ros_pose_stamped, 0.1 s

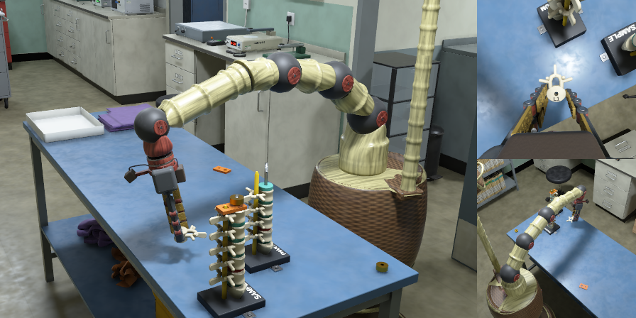R 713 350 82, -20 3 -98, 16 99 0, 40. Base. Camera 923 1626 749, -25 -90 -35, -96 26 2
pose: {position: {x: 0.7133, y: 0.3505, z: 0.0815}, orientation: {x: -0.078, y: -0.992, z: -0.007, w: 0.103}}
gripper: {position: 0.0398}
base: {forward: 0.0000, left: 0.0000, turn_left: 0.000}

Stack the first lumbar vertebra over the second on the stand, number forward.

pose: {position: {x: 0.7127, y: 0.3524, z: 0.1415}, orientation: {x: -0.182, y: -0.978, z: -0.017, w: 0.104}}
gripper: {position: 0.0285}
base: {forward: 0.0001, left: 0.0000, turn_left: 0.000}
